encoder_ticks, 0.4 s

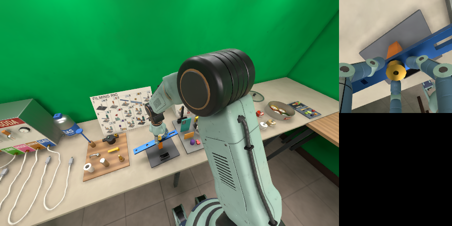R joints -16 24 110 -4 39 167, 429 122 912, -1 -1 -100, -85 -52 1, 39, tips 0 -27 146, 24 13 147, -24 14 147. Torso joints 269. Base. Head -19 46. Camera 49 184 1520, 66 -23 -72, -32 -95 0
1871,2323,3296,2002,2489,3948,39,0,-27,146,24,13,147,-24,14,147,269,0,0,2048,1833,2568

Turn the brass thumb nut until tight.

1869,2320,3294,2000,2492,3488,39,0,-27,146,24,13,147,-24,13,147,269,0,0,2048,1834,2568
